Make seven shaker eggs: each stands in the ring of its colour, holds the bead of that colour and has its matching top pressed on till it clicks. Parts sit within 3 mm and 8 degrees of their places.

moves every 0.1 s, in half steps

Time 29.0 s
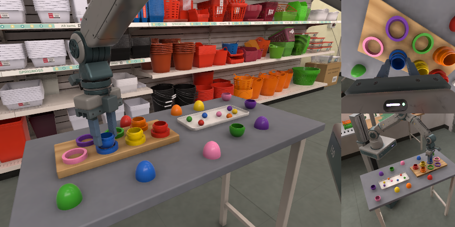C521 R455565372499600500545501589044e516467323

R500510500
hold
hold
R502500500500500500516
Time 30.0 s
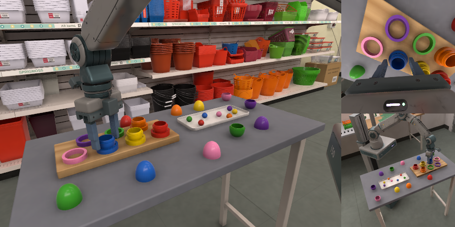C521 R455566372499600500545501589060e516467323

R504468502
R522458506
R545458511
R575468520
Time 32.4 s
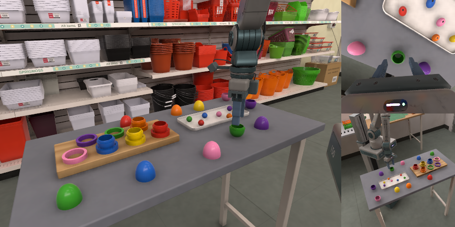C521 R548564396499600500545500589060e553433346

hold
R500512500
R500526500
R500534500e481520519
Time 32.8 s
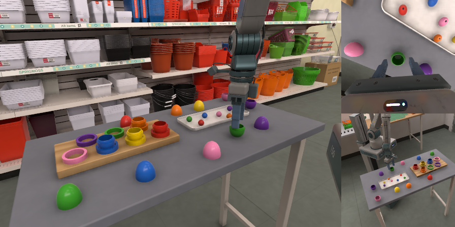C521 R548567396499600500545500589060e552434348

R500532500e483518519
R500524500
R500516500
hold
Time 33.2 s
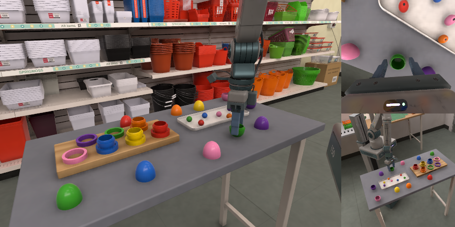C521 R548572396499600500545500589060e550437352

hold
hold
R500500500500500500481
hold
hold
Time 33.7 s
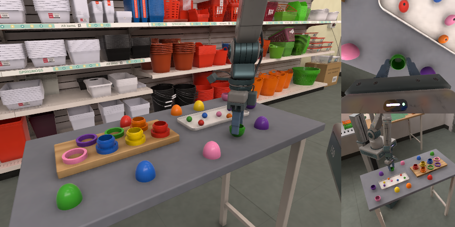C521 R548572396499600500545500589046e550437352

hold
R500490500
R500474500
R492450499
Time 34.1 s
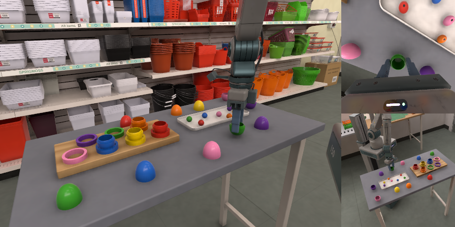C521 R548569396499600500545500589044e550436350

R478426498
R454424499
R426442497
R404468497
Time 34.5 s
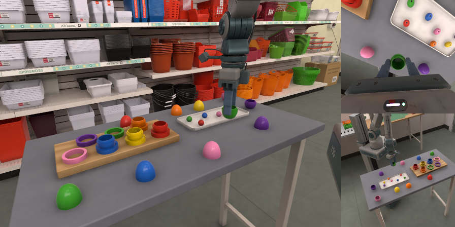C521 R539555396499600500545500589044e552431339

R392488496e452524470
R388498496
R386500496
R386500496
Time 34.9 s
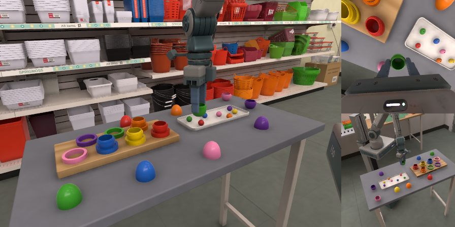C521 R515553395500600500545500589044e542437334

R386500496
R386502496
R386502494e451548490
R388500494e450552492
